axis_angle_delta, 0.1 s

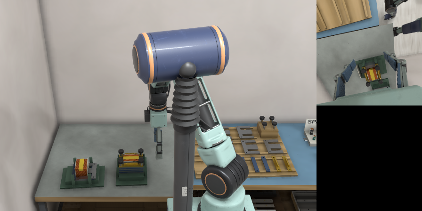R 435 175 131, 0 0 -100, -100 -1 0, 102. Base. Camera -963 244 1170, 85 -4 -52, -6 -100 -1

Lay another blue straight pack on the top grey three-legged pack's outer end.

position: 0.3 -6.4 0.0; rotation: -0.66 -0.25 -0.71 0.7
base: 0.0 0.0 0.0
